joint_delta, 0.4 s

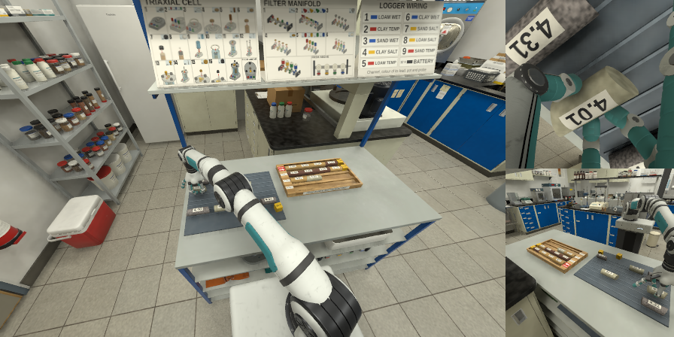R joints -29 71 38 0 72 -151, 711 360 913, -1 0 -100, -100 1 1, 33, tips 0 -26 146, 100 -32 140, 12 20 145, -13 20 146, -93 -30 143. Torso joints 711. Base. Camera 26 174 1663, 72 -14 -68, -18 -98 0

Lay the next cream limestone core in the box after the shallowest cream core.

R540379647497472634485t500524486i499501500m494482491r508479489l503501502
